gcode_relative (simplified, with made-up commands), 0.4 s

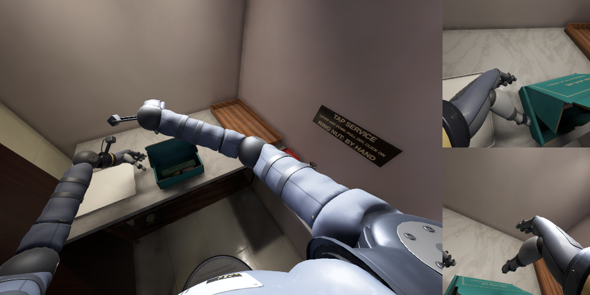R 689 113 1109, 43 10 -90, 90 0 43, 96, tips 15 -9 124, 21 102 125, 4 102 125, -12 103 121, -28 102 104. L 649 230 906, -10 -67 -73, -95 -16 28, 96, tips 15 9 124, 21 -102 126, 4 -102 125, -13 -103 122, -28 -102 104. Base. Camera 126 -21 1490, 65 -18 -74, -27 -96 0

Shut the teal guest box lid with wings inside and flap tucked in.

T1 G91 G1 X0.4 Y45.8 Z-8.2 A-4.9 B1.1 C6.5 S95.7
T2 G91 G1 X4.7 Y-15.5 Z-15.3 A-5.0 B-3.3 C-9.5 S95.1
